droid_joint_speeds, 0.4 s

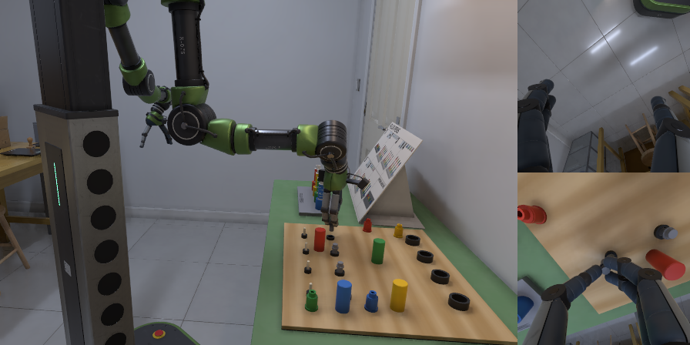R joints 56 -5 97 39 -81 104, 342 -488 61, 0 0 -100, -95 -30 0, 2, tips 0 -11 145, 12 8 147, -12 8 146. L joints 41 32 53 -28 -115 -46, 442 593 98, 0 0 -100, -100 0 0, 126, tips 0 75 145, 12 -74 147, -12 -74 147. Torso joints 765. Base. Camera -451 -983 433, 69 68 -26, 70 -71 2

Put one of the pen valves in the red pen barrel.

[-0.61, 0.19, 0.03, -0.21, 0.13, 0.59, 1.00, 0.000, 0.000, 0.000, 0.000, 0.000, 0.000, 0.000, 0.000, 0.000, 0.00, 0.00, 0.00, 0.00, 0.00, 0.00, 0.00, 0.000, 0.000, 0.000, 0.000, 0.000, 0.000, 0.000, 0.000, 0.000, 0.000, 0.000, 0.000, 0.000]
